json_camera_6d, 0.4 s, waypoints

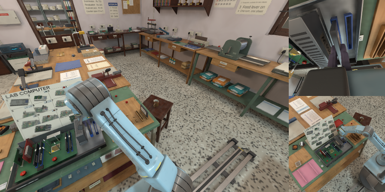R -366 180 724, 0 79 61, 86 -31 41, 9. Base. Camera 665, 0 -79 -62
{"arm": {"position": [-0.366, 0.180, 0.724], "rotation": [-0.513, -0.524, 0.680, 0.858, -0.314, 0.406], "gripper": 0.009}, "base": [0.000, 0.000, 0.000]}

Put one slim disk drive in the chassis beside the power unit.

{"arm": {"position": [-0.365, 0.188, 0.730], "rotation": [-0.513, -0.524, 0.680, 0.858, -0.314, 0.406], "gripper": 0.000}, "base": [0.000, 0.000, 0.000]}
